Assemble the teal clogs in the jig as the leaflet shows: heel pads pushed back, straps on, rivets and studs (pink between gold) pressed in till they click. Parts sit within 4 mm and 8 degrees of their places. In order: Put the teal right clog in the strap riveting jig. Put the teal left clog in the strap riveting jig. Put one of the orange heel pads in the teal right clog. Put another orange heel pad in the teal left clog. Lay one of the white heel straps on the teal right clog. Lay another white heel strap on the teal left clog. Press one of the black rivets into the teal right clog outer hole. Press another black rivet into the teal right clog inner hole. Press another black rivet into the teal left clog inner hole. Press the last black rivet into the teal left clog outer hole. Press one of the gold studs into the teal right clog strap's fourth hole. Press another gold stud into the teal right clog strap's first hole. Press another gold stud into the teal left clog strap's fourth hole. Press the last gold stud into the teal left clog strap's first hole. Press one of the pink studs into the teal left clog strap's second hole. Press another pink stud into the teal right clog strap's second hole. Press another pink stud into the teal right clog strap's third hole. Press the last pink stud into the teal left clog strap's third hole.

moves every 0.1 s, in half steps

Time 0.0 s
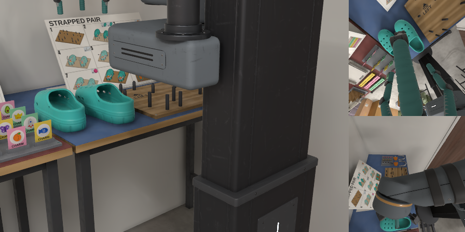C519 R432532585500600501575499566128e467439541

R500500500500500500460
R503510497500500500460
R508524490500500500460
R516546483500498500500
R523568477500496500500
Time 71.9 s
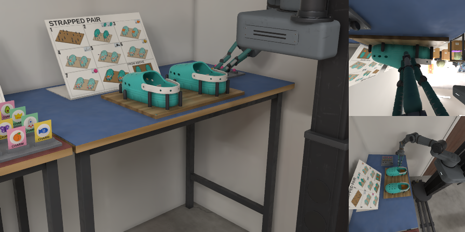C519 R544594662428557459570563465019e590512650

R492500492
R492500494
R492500492
R490500492
R490500492
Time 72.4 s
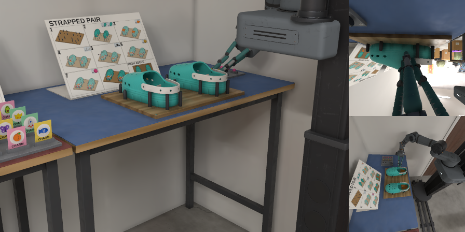C519 R542594660428557459570563465019e588510650

R492498492
R492498492
R490500494
R490500492
R489502489
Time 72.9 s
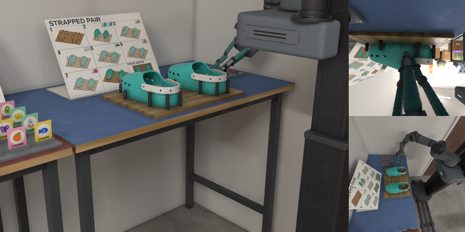C519 R540594659428557460569563465019e587508650

R486502486
R501500498
hold
R498502499
hold
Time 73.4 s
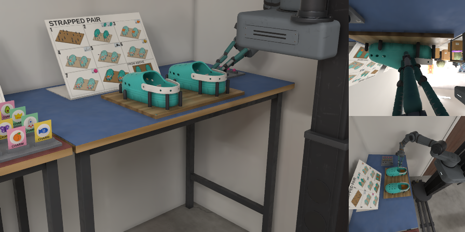C519 R541594659428557459570563465019e587508650

hold
hold
R500500500
R502500501
R503500503
R505500504
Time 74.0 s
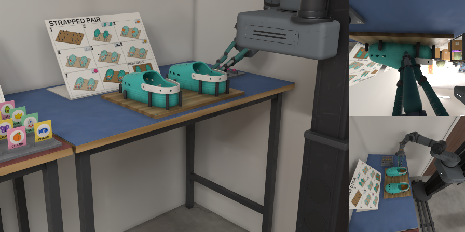C519 R541594659428557459570562465019e587509650

R505500504
R504502502
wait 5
R502500501
hold
hold
R502500501500500500512
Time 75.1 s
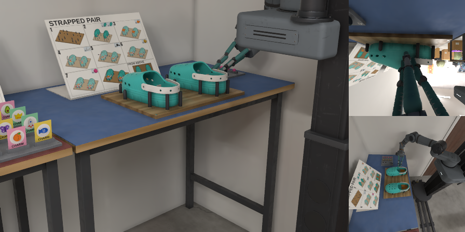C519 R541594659428556459570563465019e588510650

hold
hold
hold
hold
hold
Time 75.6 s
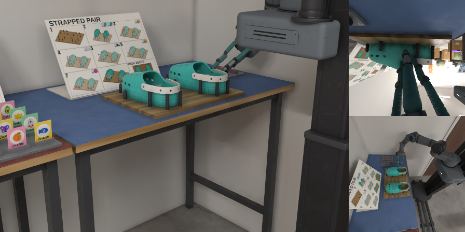C519 R542594660428556459570563465031e588510650

R506494502
R514484508
R516466509504500502500
R510448506508498501500
R503432514521494502500
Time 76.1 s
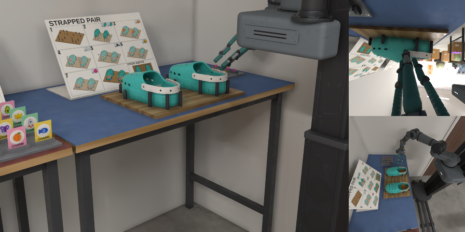C519 R545585661428558461569565468031e589502650

R498420530544488503500
R495430550562480502500
R489458569571476501500
R485482583574472498500
R487492583573470491500
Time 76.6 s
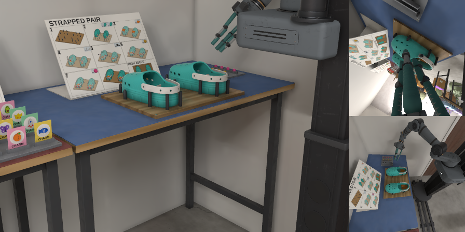C519 R542573678433574488569567526031e583480645

R487494577573470487500
R487494573572468482500
R487496573569468479500
R486498576567466474500
R484514576565466469500
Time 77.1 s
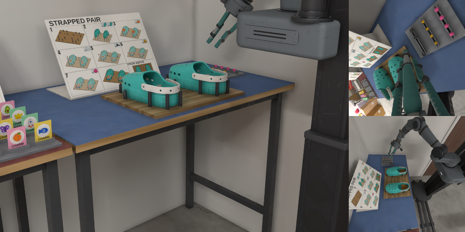C519 R538572699447582520560520577031e572473640

R481536572565466464500
R480560554558468464500
R482578534547474465500
R489578517532484474500
R492566510
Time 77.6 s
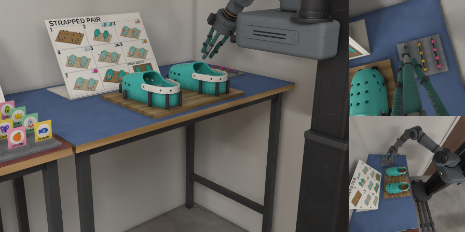C519 R534588709461582543538472588031e559485636

R496548505
R498530504
R499514502
R497506501501500498500
R498502499
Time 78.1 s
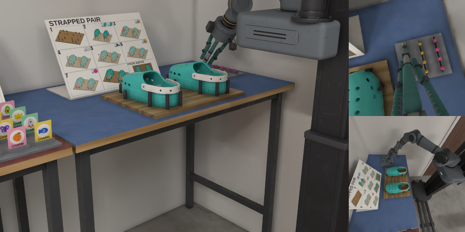C519 R533594710462582544538471588031e558492636

hold
hold
hold
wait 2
R495510507
R489520511499500502500
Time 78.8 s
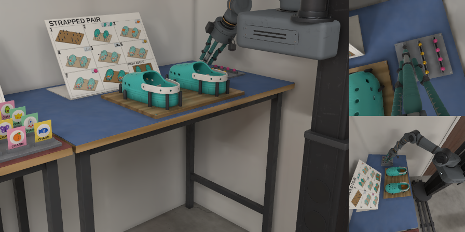C519 R532595711462582543538471588031e557493636

R486526512
R490522513
R492516510
R496510505500500500500
R497504503
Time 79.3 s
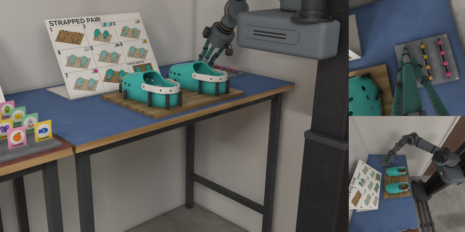C519 R530600713462582543538472588031e557498639

hold
hold
hold
R500500500500500500482
hold
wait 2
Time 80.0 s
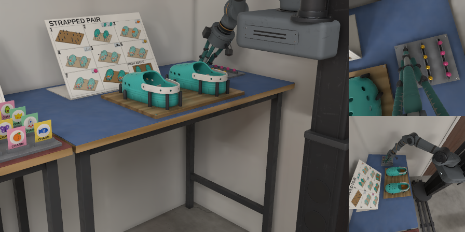C519 R530600713462582543538472588020e557499639

hold
hold
R500490500
R500472500500500500490
R498444499499496493500
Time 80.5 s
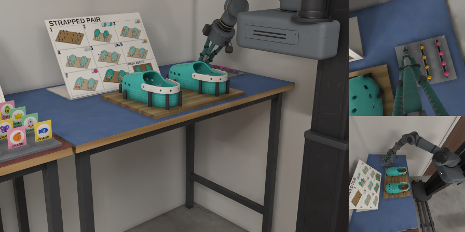C519 R530596713462582543538471588019e556496638

R496420498498490480500
R493414491496486468500
R490422476493482465500
R487430469492478462500
R484444446491470459500
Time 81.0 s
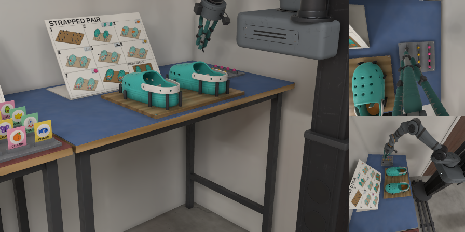C519 R528575708481592535513467593019e550472637

R477464415489460454500
R471482393489454454500
R468494383490448457500
R471502382491446459500
R474504381494444463500
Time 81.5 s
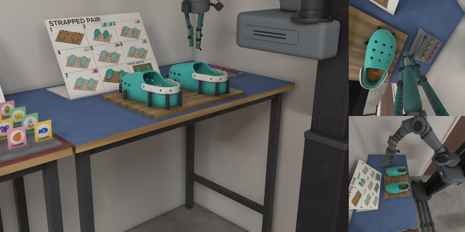C519 R520571679504597525460478589019e534460623

R473504378499444461500
R472506376503444456500
R472508376507448447500
R473508378512454440500
R473514387515460433500
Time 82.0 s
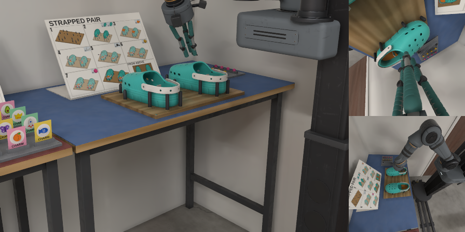C519 R513573647531587538419503559019e512458598

R474528396517468429500
R478550417515476433500
R485570448512482440500
R496572474507490457500
R501558492504494480500
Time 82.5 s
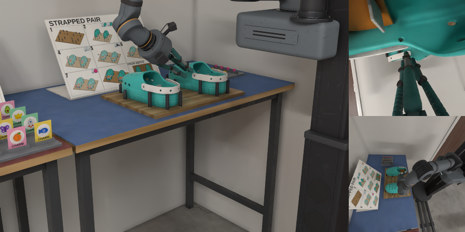C519 R509588631562558553422540548019e483489581

R501538498500496494500
R501524498
R498512499
hold
hold
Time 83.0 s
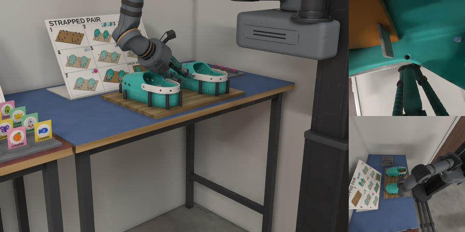C519 R509593631562557554422541547019e482496580

hold
hold
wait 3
R500502504499500502500
R501504507
R502504510499498502500
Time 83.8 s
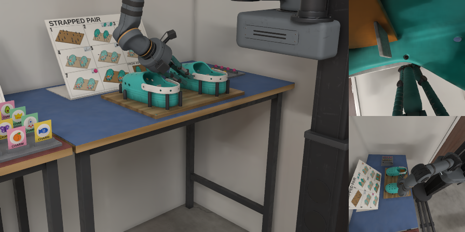C519 R509593632562558554421541546019e482496581

R502504510499498502500
R505502509
R508500508
R508500508
R508500508
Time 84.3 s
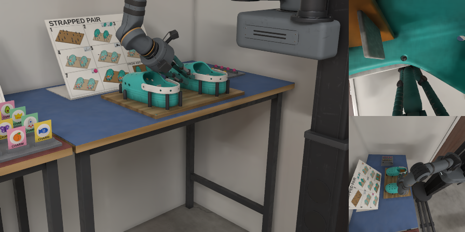C519 R510594634561558554421540546019e483496583

R508500508
R508500508
R508500508
R508500506
R508500506
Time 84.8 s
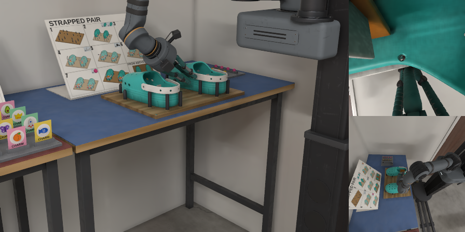C519 R513594636561558554421540546019e484495585

R508500508
R510500508
R509500510
R500500500
hold
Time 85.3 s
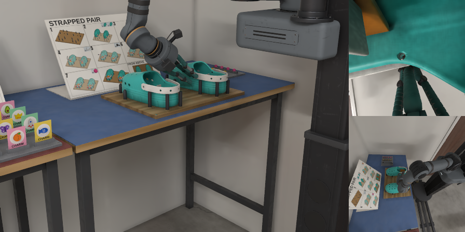C519 R513594637561558554421540546019e484495586

hold
hold
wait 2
R500500500
R496498498
R495498496
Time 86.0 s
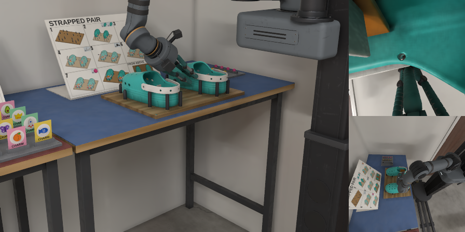C519 R513594637561558554421540546019e484495586

R495500496
R497502497
R498502499
hold
hold
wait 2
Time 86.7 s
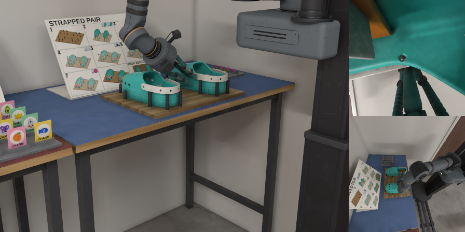C519 R512594636561558554421540546019e484495585

hold
R498500499
hold
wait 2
R500500500500500500510
R500500500500500500507
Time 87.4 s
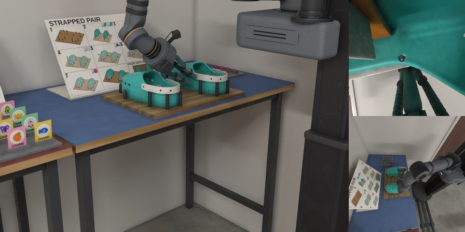C519 R512594636561558554421540546019e484495585

hold
hold
R497500497
R492500492
R489500491
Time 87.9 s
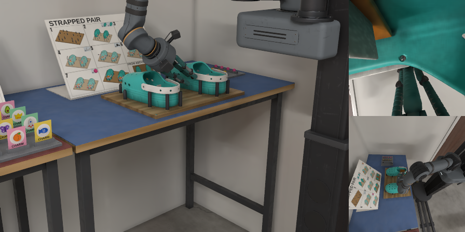C519 R511594635561558554421540546026e483496584

R489500491
R492500492
hold
hold
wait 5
R499500502500500500481
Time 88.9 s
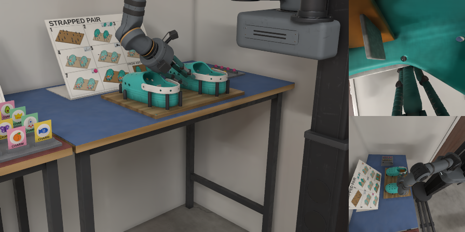C519 R510594634561558554421540546026e483496583

hold
R500500500
hold
hold
hold
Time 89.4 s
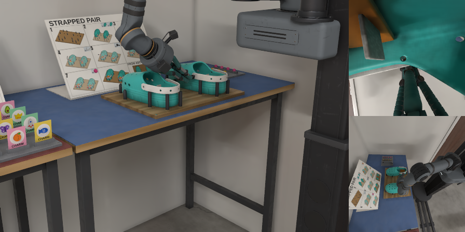C519 R510594634561558554421540546005e483496583

hold
R501502503
R503504503
R505504504501498498500
R505502504
R507502505
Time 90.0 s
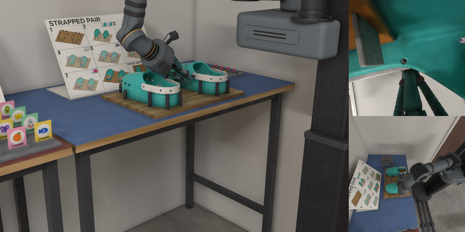C519 R511594635561558555420541545004e483497584

R508502508
R508500508
R508500508
R508500508
R510500508
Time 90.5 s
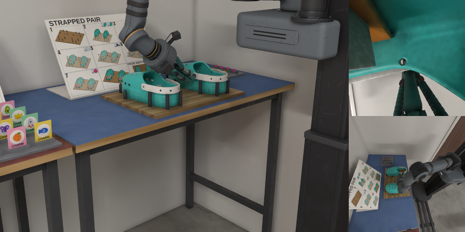C519 R512595636560558555420541545004e484497585

R511500509
R512500512498500499497
R499500502500500500503
R499502502
R501502503500500500500
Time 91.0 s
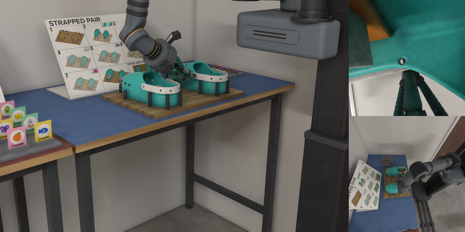C519 R512594637560558555420541545003e484496586

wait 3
R500502500
R499502497
R499500497
hold
hold
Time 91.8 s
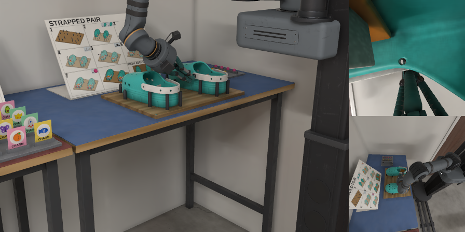C519 R512595636561558555421541545004e484496586

hold
hold
R492490492500500500528
R486476488
R485458489498504504500
R493444497498508510500
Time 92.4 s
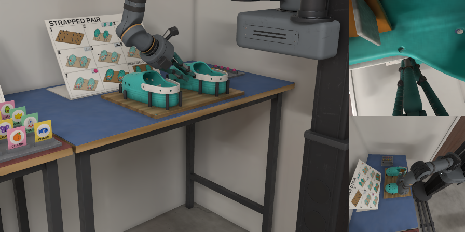C519 R510590634560559554420540545020e483491583

R499428513497522529500
R502422527495536548500
R510440554496548557500
R515466578497554559500
R518486592500558556500
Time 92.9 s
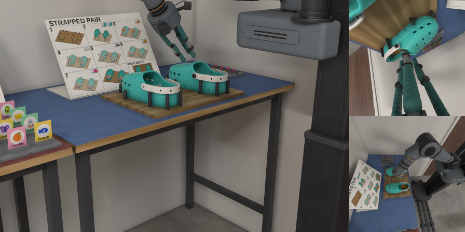C519 R511573644545582534430510570032e501465595

R519492595502560553500
R520494597505562550500
R522496602507564546500
R525498612510566543500
R527498617512564538500
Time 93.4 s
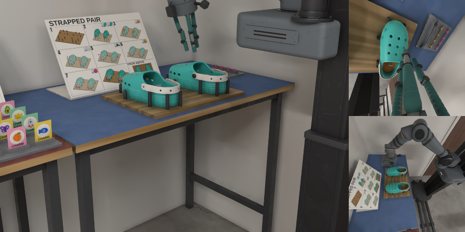C519 R517572671521596520482484597032e522464616

R531498619518558536500
R529500618522548535500
R530500616526534537500
R529502614527524539500e564518538
R525516595522512540500e567522537
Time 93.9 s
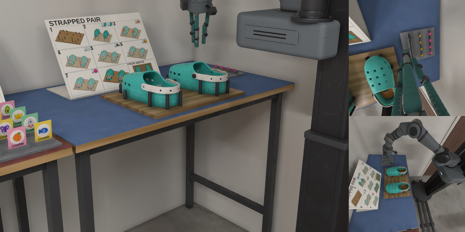C519 R524572701498595533528469591032e537470629

R519530573518504540500e565534536
R516540561515500537500e559550531
R509558547512496538500e555582525
R501576533510492539500e553606518
R496570520508494527500e535596515
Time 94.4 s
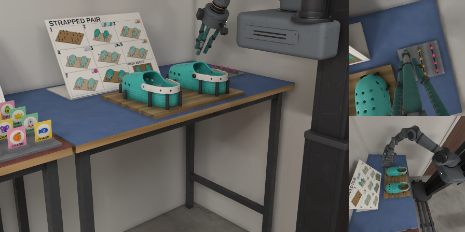C519 R528585715468585541538471588032e552487638

R496554514e513564505
R495536507e500540500
R497522503e499522502
R499512502502500501500e501510503
hold
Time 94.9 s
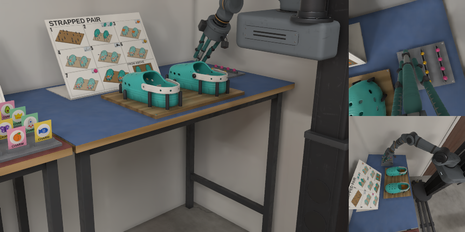C519 R527594717463582543538471588032e554497639

hold
hold
R498500499
hold
hold
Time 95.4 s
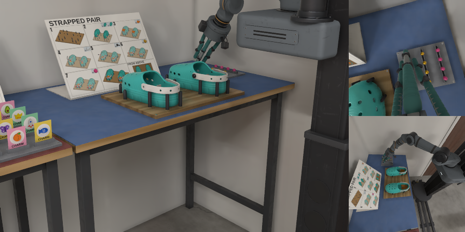C519 R527594717463582543538471588032e554497639

R497510503
R491520507499500502500
R490522509
R492520510
R492514508
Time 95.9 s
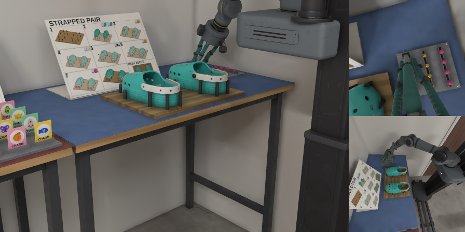C519 R525599719462582543538472588032e554501641

R494510504
hold
hold
hold
R500500500502500501481
